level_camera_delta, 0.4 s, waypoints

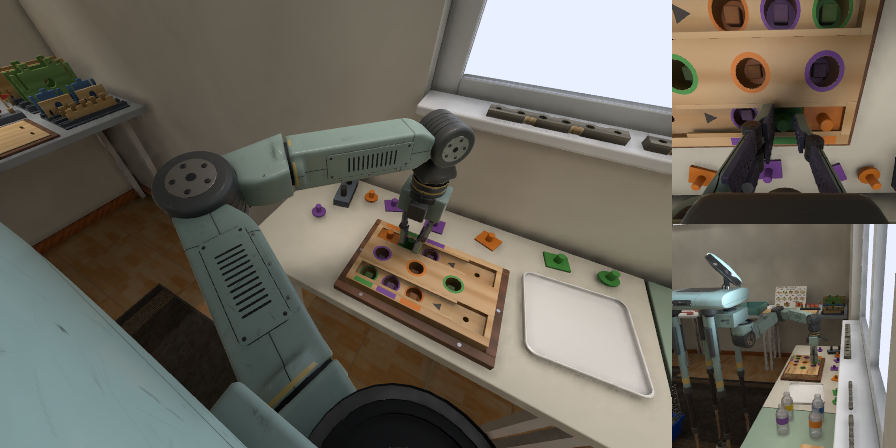R 169 459 386, 0 100 0, -85 0 52, 24. Base. Camera 515, 0 73 68, 100 0 0

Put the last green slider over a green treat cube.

R505473504500505501504 B500500500
